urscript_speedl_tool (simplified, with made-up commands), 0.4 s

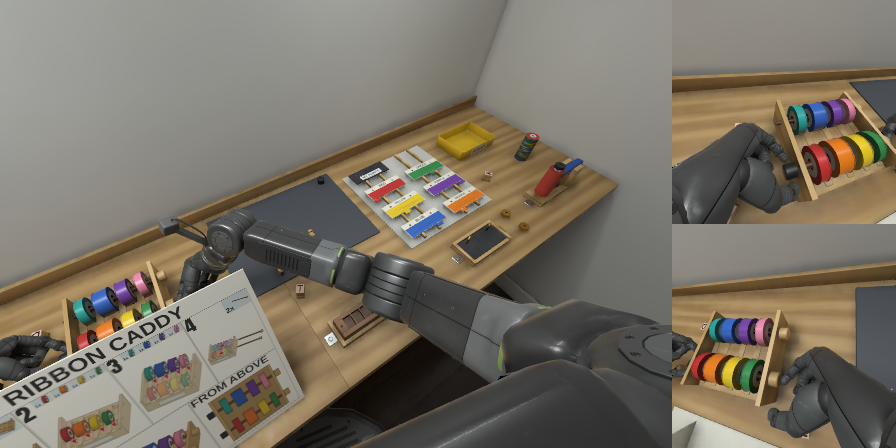R -322 597 283, -39 61 -69, -48 50 72, 22, tips 15 21 125, 15 72 125, 6 43 74, -10 40 66, -21 39 59. L -519 610 175, 66 73 18, 51 -26 -82, 19, tips 15 -23 124, 16 -70 126, 6 -45 69, -10 -41 62, -21 -39 56. Base. Head -20 50. Camera 667, 0 77 64, 100 0 0

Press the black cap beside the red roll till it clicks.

right: speedl(in_tool([0.000, 0.000, 0.000, 0.00, 0.00, 0.00]), a=5)
right: rq_move(198)
right: set_thumb([0.000, 0.000, 0.000])
right: set_index([0.000, 0.000, 0.000])
right: set_middle([0.000, 0.000, 0.000])
right: set_ring([0.000, 0.000, 0.000])
right: set_little([0.000, 0.000, 0.000])
left: speedl(in_tool([-0.018, 0.005, -0.015, 0.00, -0.01, 0.00]), a=5)
left: rq_move(204)
left: set_thumb([0.000, 0.000, 0.000])
left: set_index([0.000, 0.000, 0.000])
left: set_middle([0.000, 0.000, 0.004])
left: set_ring([0.000, -0.001, 0.003])
left: set_little([-0.001, 0.001, 0.004])
set_base([0.000, 0.000, 0.000])
set_head([0.00, 0.00])
